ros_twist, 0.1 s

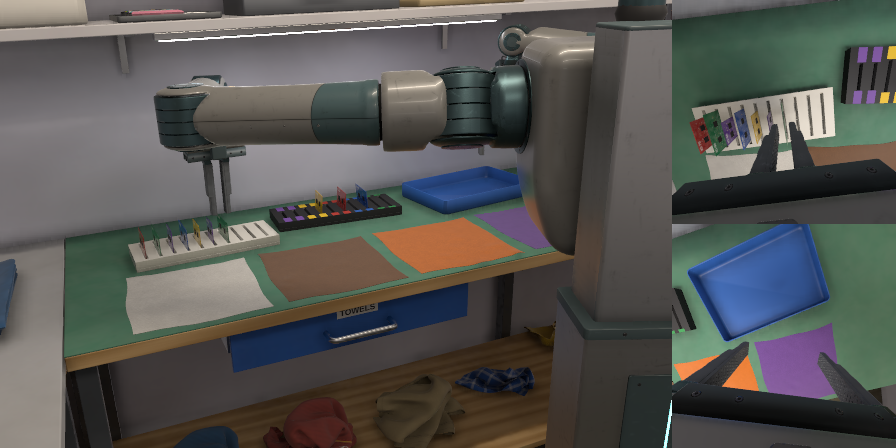R 668 28 160, 0 0 -100, 0 -100 0, 128. L 462 716 92, 0 0 -100, 45 -89 0, 19. Base. Camera -877 389 534, 94 5 -34, 4 -100 -4

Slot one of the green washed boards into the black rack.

right_twist: {linear: {x: 0.000, y: 0.000, z: 0.000}, angular: {x: 0.00, y: 0.00, z: 0.00}}
right_gripper: {position: 0.128}
left_twist: {linear: {x: 0.000, y: 0.000, z: -0.036}, angular: {x: 0.00, y: 0.00, z: 0.00}}
left_gripper: {position: 0.019}
cmd_vel: {linear: {x: 0.000, y: 0.000}, angular: {z: 0.00}}
